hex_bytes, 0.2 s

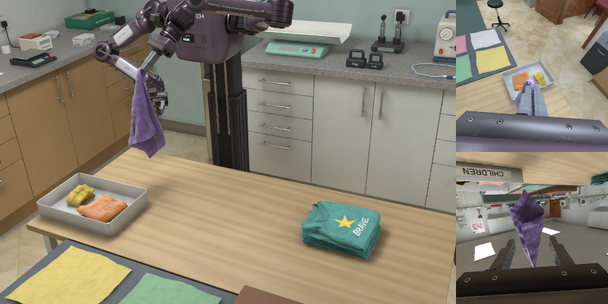R -334 762 1785, 9 6 -99, 100 0 9, 60. L -307 526 1599, -64 64 -42, -55 0 84, 3. Base. Camera 985, -2 47 88, 100 5 0

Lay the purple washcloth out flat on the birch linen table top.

7F27AA89079D7D380E74D8277B582D6BF816904F85800800800
